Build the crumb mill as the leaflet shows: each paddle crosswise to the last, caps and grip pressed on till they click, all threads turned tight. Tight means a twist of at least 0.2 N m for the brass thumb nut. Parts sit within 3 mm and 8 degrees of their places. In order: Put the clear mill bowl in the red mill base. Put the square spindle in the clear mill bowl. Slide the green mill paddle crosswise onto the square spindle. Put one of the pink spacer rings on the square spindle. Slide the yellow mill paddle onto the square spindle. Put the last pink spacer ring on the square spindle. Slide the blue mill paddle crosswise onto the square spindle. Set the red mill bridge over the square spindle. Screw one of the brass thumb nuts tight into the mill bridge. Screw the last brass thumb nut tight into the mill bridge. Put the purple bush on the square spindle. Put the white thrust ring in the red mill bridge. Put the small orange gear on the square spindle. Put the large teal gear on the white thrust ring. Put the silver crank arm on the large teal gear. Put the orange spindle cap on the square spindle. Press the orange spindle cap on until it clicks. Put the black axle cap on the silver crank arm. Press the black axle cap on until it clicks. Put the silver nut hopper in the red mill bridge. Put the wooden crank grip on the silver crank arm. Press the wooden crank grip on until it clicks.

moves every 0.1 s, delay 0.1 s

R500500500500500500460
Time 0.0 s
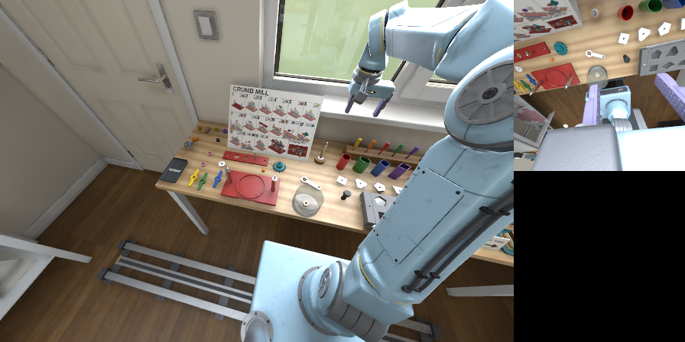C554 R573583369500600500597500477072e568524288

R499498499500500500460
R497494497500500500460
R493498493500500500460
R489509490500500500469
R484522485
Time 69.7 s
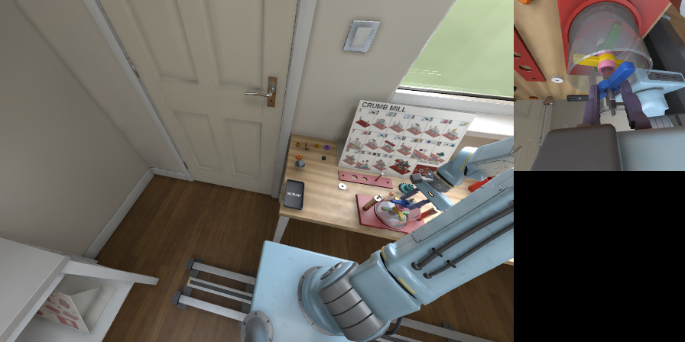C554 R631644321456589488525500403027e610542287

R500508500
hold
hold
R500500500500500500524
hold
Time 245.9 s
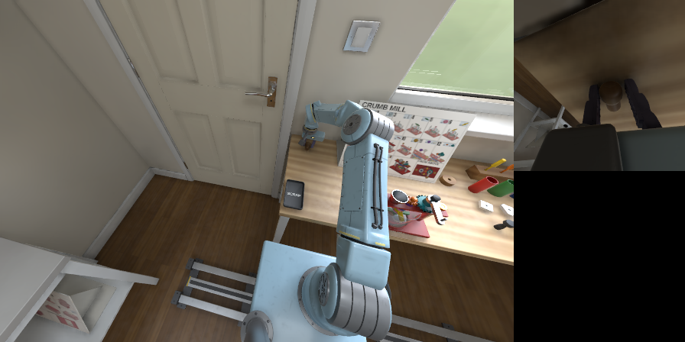C554 R564666415500600500595500468028e574579342

hold
hold
R500499500
R500493500
R500486499
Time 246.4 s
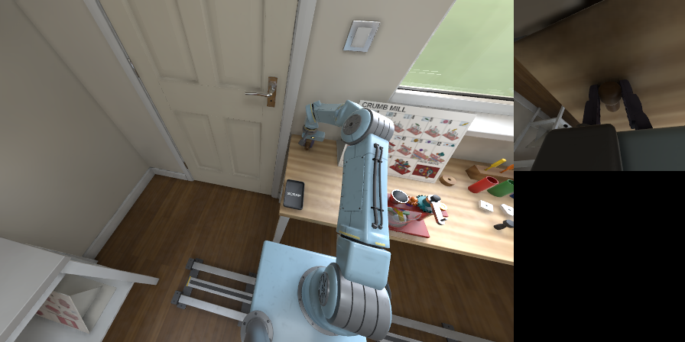C554 R564666415500600500595500468027e574578342

R500485497
R502488493
R504492486
R505497480
R505500480
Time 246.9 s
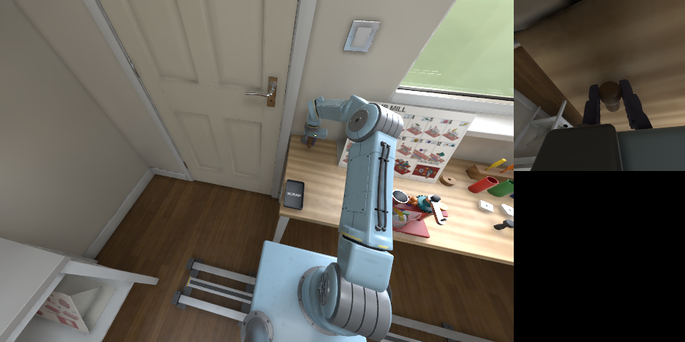C554 R565660410500600500595500468027e576570338

R504503484
R502509490
R501514496
R501515499
R500511500
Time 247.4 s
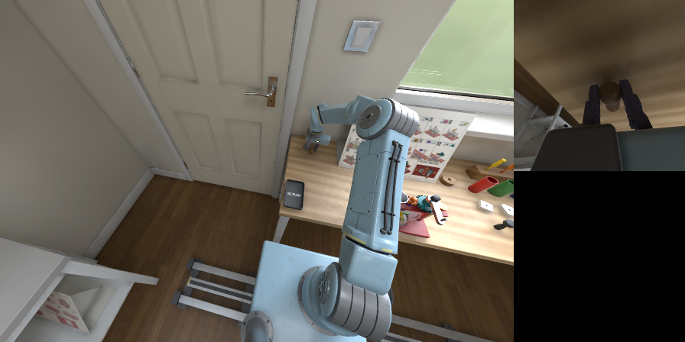C554 R567664404500600500595500468027e578569336

R500506500
hold
hold
R500500500500500500510
hold
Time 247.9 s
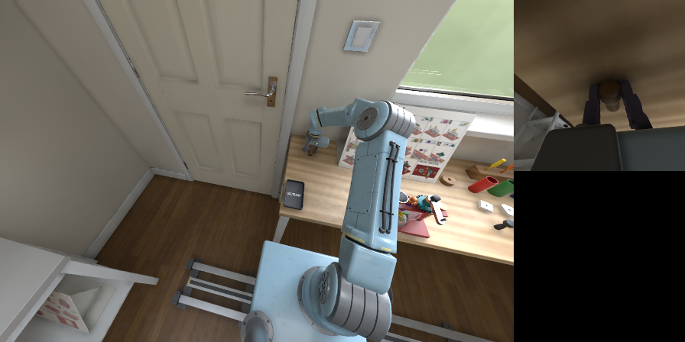C554 R567666404500600500595500468027e578570337

hold
hold
R500499500
R499495500
R498489501
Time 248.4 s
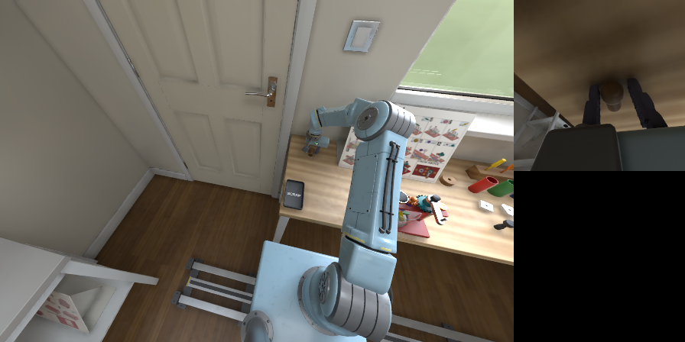C554 R567665404500600500595500468037e578570337

R498481501500503500500
R499477500500507500500e499488493
R500479499500516500500e498489494
R502486499500524500500
R502492500500528500500
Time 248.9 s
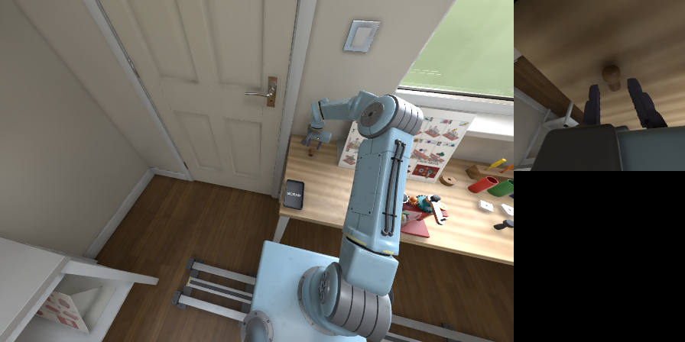C554 R567655404500600500582500443037e577564334

R502495499500529500500
R502498499500529500500
R503498499500529500500
R503498498500529501500
R503498498500529501500
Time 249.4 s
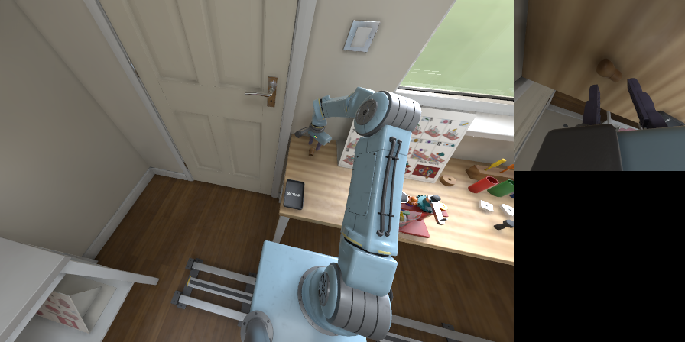C554 R568654404500600500545500410037e572561333

R504499498500529500500
R503499498500529500500
R503499498500529500500e496497499
R504498499500528500500
R504499499500529500500
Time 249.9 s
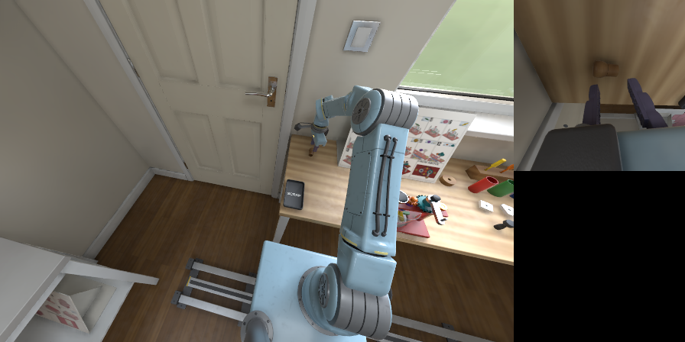C554 R570653403500600500491500400037e569560333

R503498498500529500500
R503499498500530501500
R504499498500529501500
R504499498500529500500
R503498498500529500500
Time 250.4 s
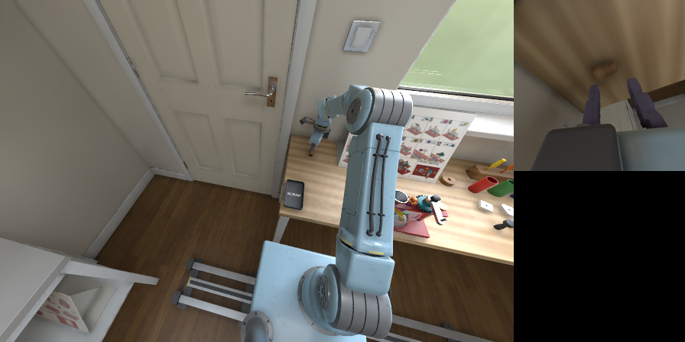C554 R572653402500600500440500420037e565558332

R502498498500529500500
R504499498500529500500
R503499498500528500500e496499499
R503499498500529500500
R503500498500529500500
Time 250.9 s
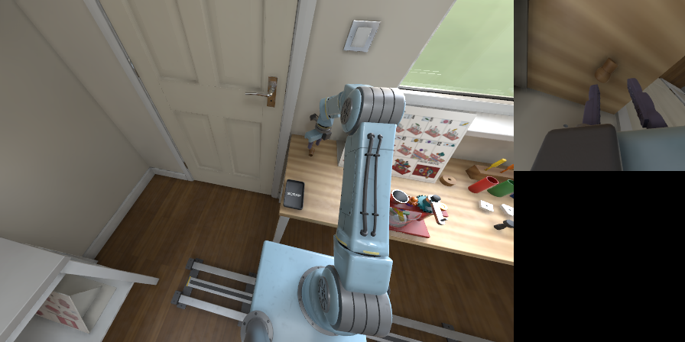C554 R574652401500600500407500464037e561557332

R502501499500529500500
R503502499500529500500
R502502499500528500500
R502504499500525500500
R501506499501522501500
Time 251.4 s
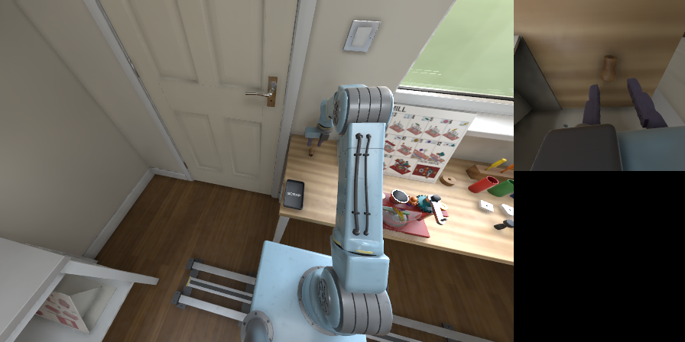C554 R575653400500600499401500515037e556558333

R501506500501516500500e491503503
R500504500500510500500e490504504
R499503500e492503503
R501501500500501500500e495502501
R500500500e497501500
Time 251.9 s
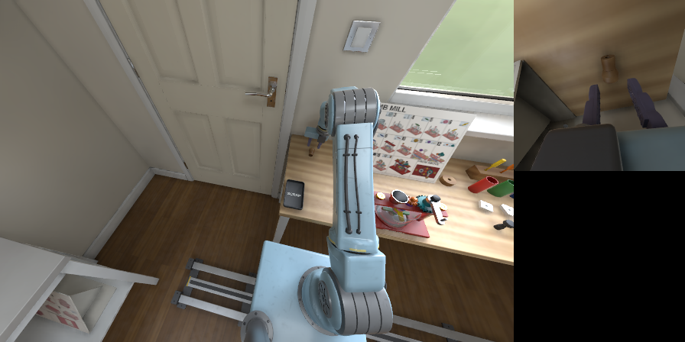C554 R575655400500600500405500532037e552560335

hold
hold
R500507502500501500503e496506504
R501515504500503500500e491513509
R500521504e490516510
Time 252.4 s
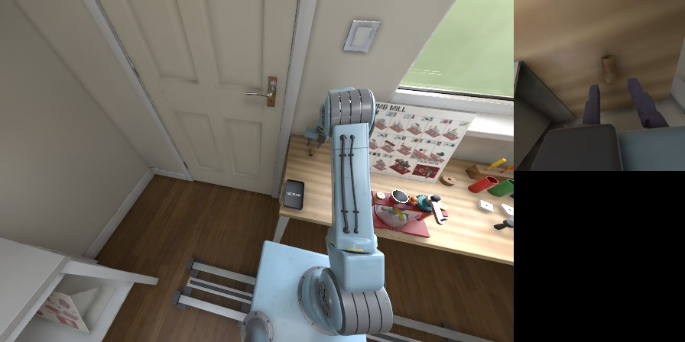C554 R575658401500600500406500534040e550563336

R500521502e491515509
R499517500e494511507
R498511500
R498506500
hold
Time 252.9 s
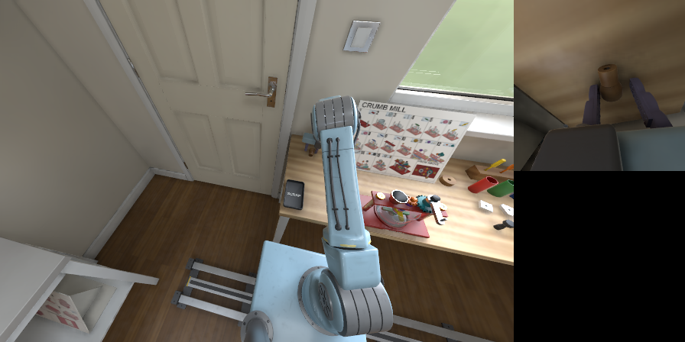C554 R575666401500600500406500535040e547568340

hold
hold
hold
R500500500500500500460
hold
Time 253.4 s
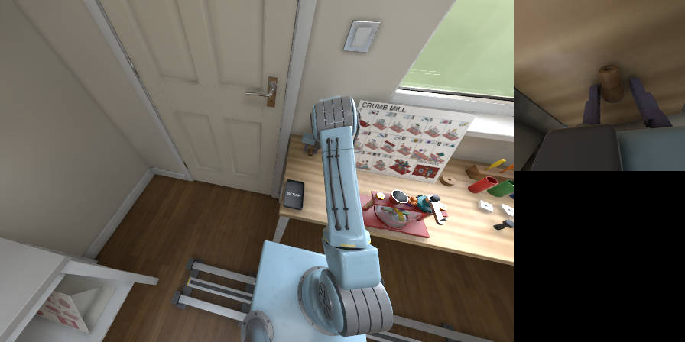C554 R575666401500600500406500535038e547568340

hold
hold
hold
hold
hold
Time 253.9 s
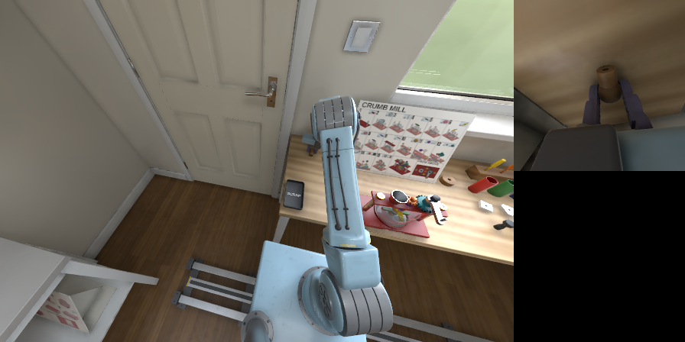C554 R575666401500600500406500535027e547568340

R501495500
R501487500
R501481499502499500500
R503480496503497499500
R508480489505495499500
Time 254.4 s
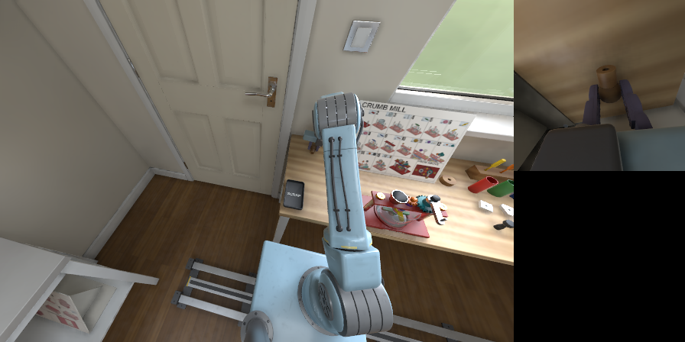C554 R575659401501600502406500533027e547563337

R514477482508493498500
R520471475512491498500
R524465469514489498500
R528461464516487498500
R528460462516487497500
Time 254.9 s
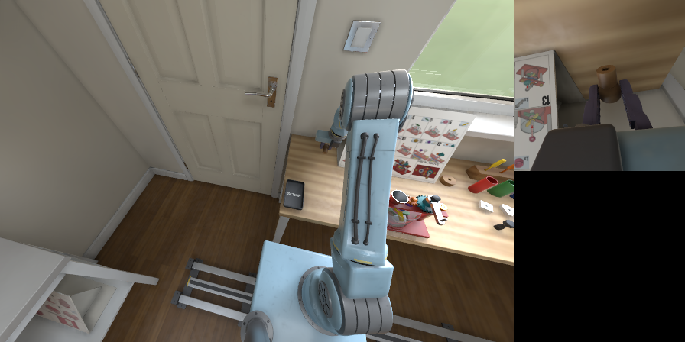C554 R586642387502597525401498514027e557541317

R526467466515488498500
R521475471513490499500e529477456
R520481473511491500500e523483463
R518485474511491502500e520488468
R518488475510491504500e520492473
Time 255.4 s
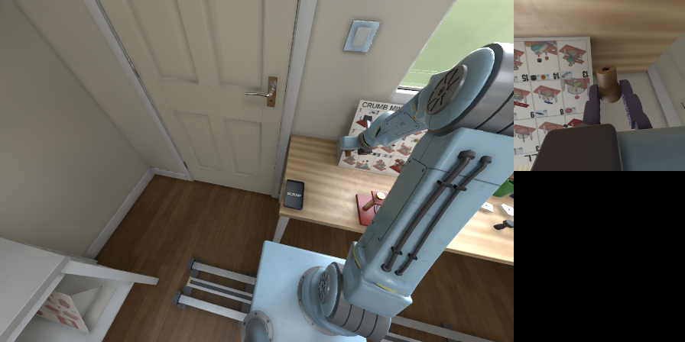C554 R598629370496588548400498495027e572527294

R517491476510491504500e520495476
R516492477510491504500
R519492473512490505500
R522491469514489506500
R525491464515488506500
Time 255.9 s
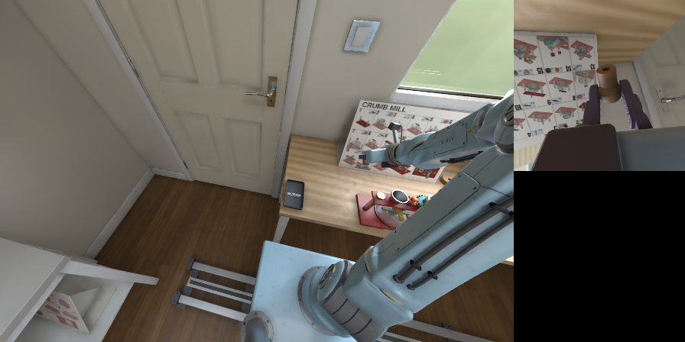C554 R608624355478574563403491477027e583525281

R527491459516486507500
R529491456517485508500
R532489452518484508500
R532489451519484508500
R532489449519484509500
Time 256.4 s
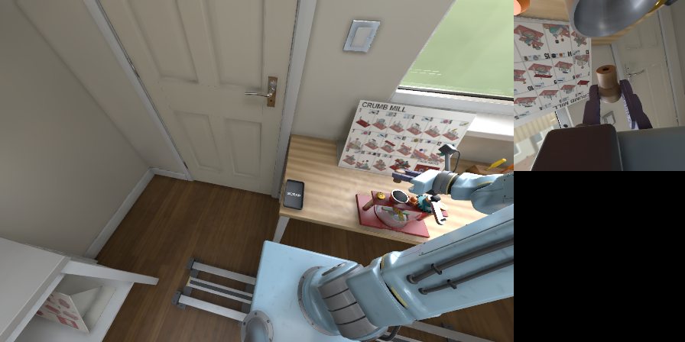C554 R624617331451546574414491449027e603531268

R533489448519484509500e550528462
R530490453517485508500e545529460
R526492458515486507500
R519495470511490505500
R512497481507494503500
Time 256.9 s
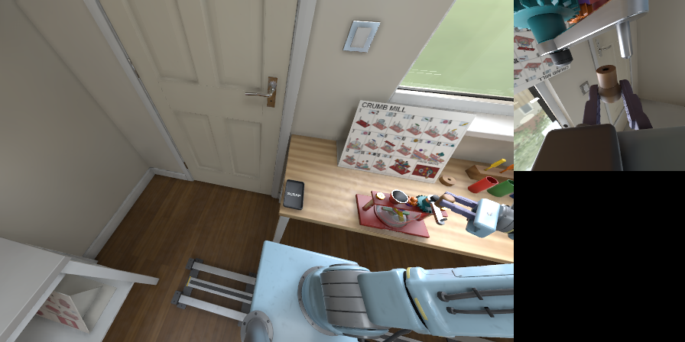C554 R639612309429516569430499429027e623545250

R505498491504496502500
R502500497
hold
hold
hold
R500502494503500499500
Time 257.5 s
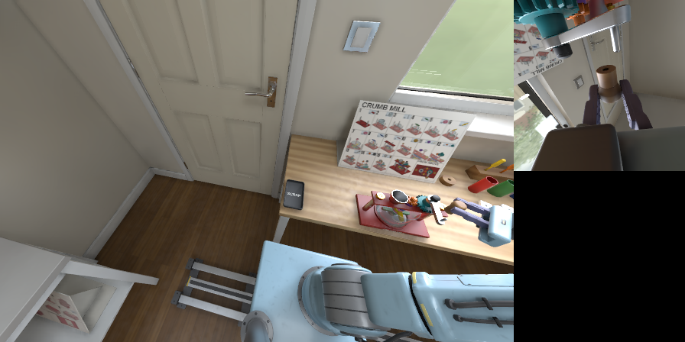C554 R641612306427512567432500426027e626547247

R500504488505500499500
R500506487506500499500
R500508490505500499500
R500510495
R500510498
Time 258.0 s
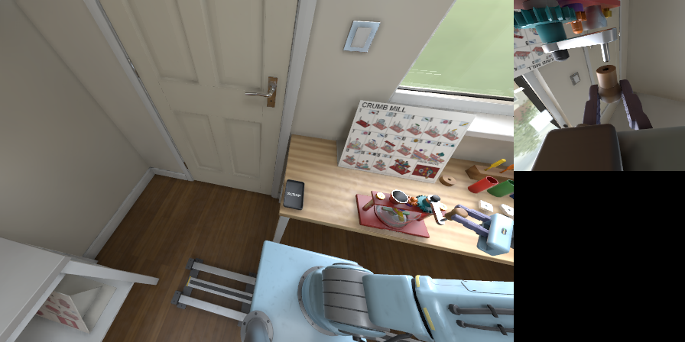C554 R641615301427508568432508427027e629551242

R500510501
R501510501
hold
R500501500
hold
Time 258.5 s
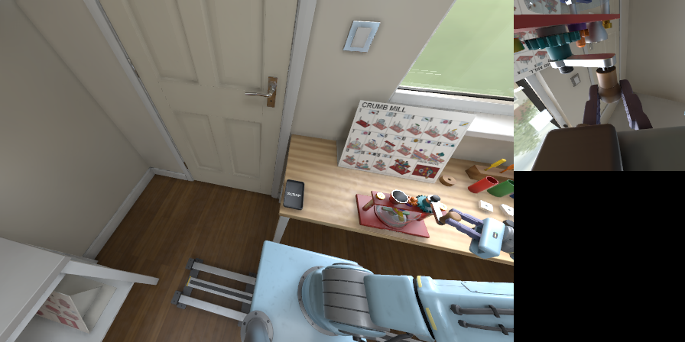C554 R641619301427508568432507427027e630553243

hold
R500500500500500500540
R500500500500500500540
R500500500500500500539
hold
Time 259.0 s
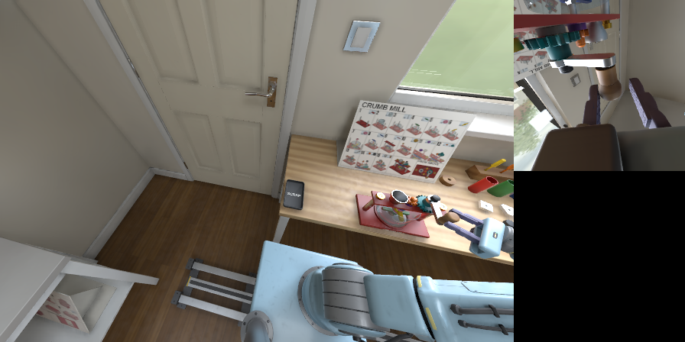C554 R641619301427508568432507427053e630553243

hold
hold
R500499500
R501495501
R502489501
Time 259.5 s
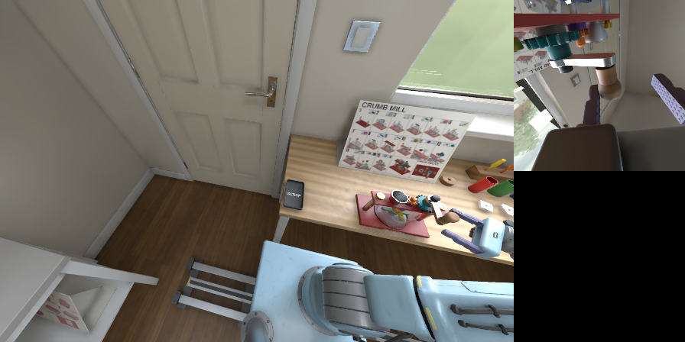C554 R641618301427508568432507427068e630552243

R501480501
R500474500
R500478499501500499500
R500487498503500497500
R501495497507501493500
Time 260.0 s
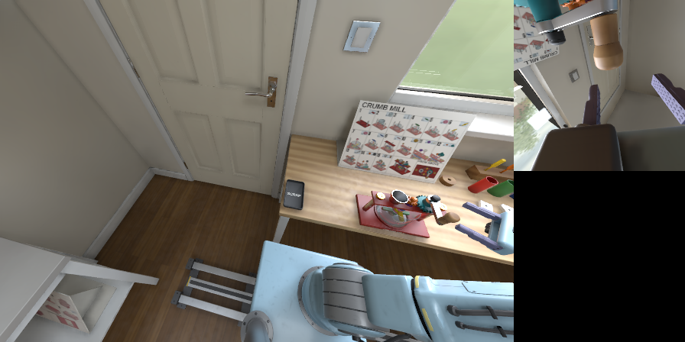C554 R641608301427508568432510427068e625547242

R502499495511501488500
R503502492515502483500
R504503492518503480500
R504504491519503479500
R504505491519503478500
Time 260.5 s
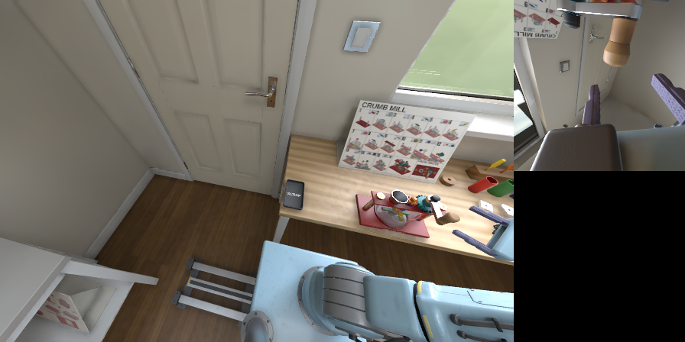C554 R643609297433510574439551439068e624547234

R503505492520503478500
R502506493519502479500
R502507494519503479500
R501508494519503478500
R500508495519503478500
